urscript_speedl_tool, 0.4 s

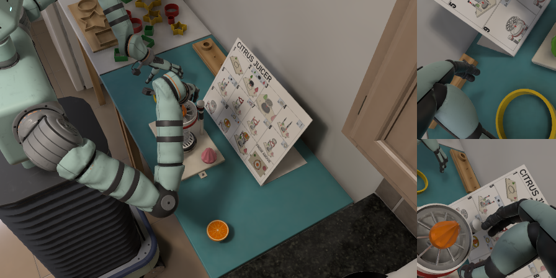R -74 953 824, -2 100 2, 49 -1 87, 53, tips 13 6 105, 18 72 106, 4 72 106. L -171 1107 1082, 0 100 0, -98 0 -22, 81, tips 13 26 94, 18 -103 96, 4 -103 97. Base. Camera 1999, -1 81 59, 100 1 0

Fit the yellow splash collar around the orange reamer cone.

speedl(in_tool([-0.201, -0.083, -0.011, 0.00, -0.02, -0.15]), a=5) # right
rq_move(87) # right
set_thumb([0.000, 0.000, 0.000]) # right
set_index([0.000, 0.000, 0.000]) # right
set_middle([0.000, 0.000, 0.000]) # right
speedl(in_tool([0.003, -0.001, 0.092, -0.01, 0.00, 0.15]), a=5) # left
rq_move(0) # left
set_thumb([0.000, 0.000, 0.000]) # left
set_index([0.000, 0.003, 0.000]) # left
set_middle([0.000, 0.003, 0.001]) # left
set_base([0.000, 0.000, 0.000])
